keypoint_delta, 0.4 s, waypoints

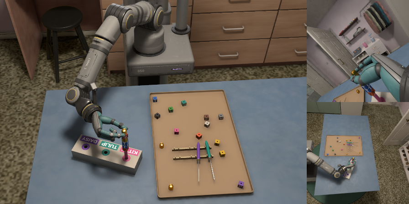R -91 839 699, 97 5 -24, -24 0 -97, 5, tips 13 28 105, 13 53 106, 5 37 62. Base. Camera 1852, 0 71 70, 100 0 0

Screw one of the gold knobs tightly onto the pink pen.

R536498560442499375425499395t501506499i501493498m500500498 B500500500
